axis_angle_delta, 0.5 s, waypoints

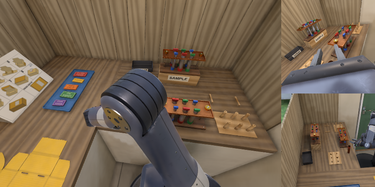R 393 239 214, 66 -72 -23, -74 -67 0, 42. Base. Camera 18 168 702, 66 11 -74, 17 -99 0

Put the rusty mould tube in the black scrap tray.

position: -0.2 2.0 -4.4; rotation: -0.62 -0.64 0.45 9.4
base: 0.0 0.0 0.0
